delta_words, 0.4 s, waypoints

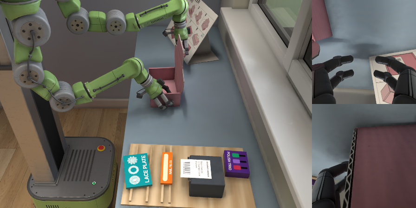R 60 865 1057, 64 77 3, -4 0 100, 5, tips 18 -13 127, 18 8 126, -18 9 126, -18 -13 127. L 135 792 1386, 13 99 1, -5 0 100, 46, tips 18 31 131, 18 -30 130, -18 -31 131, -18 30 130. Base. Camera 1623, 0 64 77, 100 0 0

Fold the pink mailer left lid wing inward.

R right 1 down 17 near 1 tipright 2 close 5t500511493i500485490m500484490r500521487 L right 4 down 2 near 3 tipaway 0 close 1t500500501i500500500m500500500r500500499 B500500500
